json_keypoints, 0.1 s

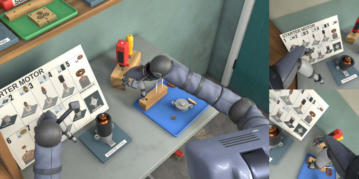R 659 -127 160, 0 0 -100, 97 25 0, 69, tips 15 5 124, 24 89 125, 6 89 126, -10 41 66, -21 39 59. L 595 182 208, 9 -38 -92, -97 -24 0, 96, tips 15 12 123, 21 -106 124, 4 -106 125, -13 -107 122, -28 -104 102. Base. Camera -82 304 1145, 57 -33 -75, -49 -87 1
{"right": {"points": [659.6, -127.3, 280.3, 616.0, -138.5, 160.4, 702.5, -116.1, 160.2], "thumb": [15.0, 4.7, 124.3], "index": [24.0, 89.1, 125.3], "middle": [6.3, 89.0, 125.5], "ring": [-9.7, 40.5, 65.7], "little": [-21.5, 39.1, 59.3]}, "left": {"points": [584.0, 228.1, 317.9, 539.0, 168.5, 207.5, 651.7, 196.2, 207.5], "thumb": [15.1, 12.0, 123.1], "index": [21.1, -105.7, 124.2], "middle": [4.0, -106.2, 125.3], "ring": [-12.5, -106.9, 121.5], "little": [-28.1, -104.4, 102.2]}, "base": [0.0, 0.0, 0.000]}

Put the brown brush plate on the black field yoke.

{"right": {"points": [674.1, -177.1, 263.8, 630.0, -181.4, 143.6, 719.0, -173.5, 144.0], "thumb": [15.1, 4.8, 124.3], "index": [24.0, 89.0, 125.3], "middle": [6.2, 88.9, 125.5], "ring": [-9.7, 40.4, 65.0], "little": [-20.9, 38.9, 58.5]}, "left": {"points": [584.1, 227.6, 317.9, 539.1, 168.0, 207.5, 651.7, 195.8, 207.6]}}
